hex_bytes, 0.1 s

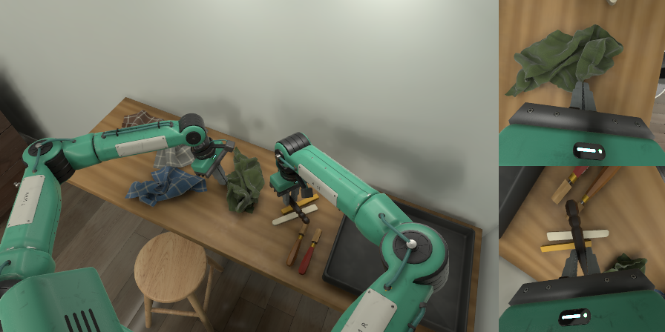R 121 859 518, 5 100 -7, -87 1 -49, 18. L -81 880 600, 35 92 -16, -47 2 -88, 2. Base. Camera 927, 0 80 60, 100 0 0

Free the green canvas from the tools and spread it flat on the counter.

8067D57F57F87EE78FFFF7FD7FD80E800800800FE6800800800
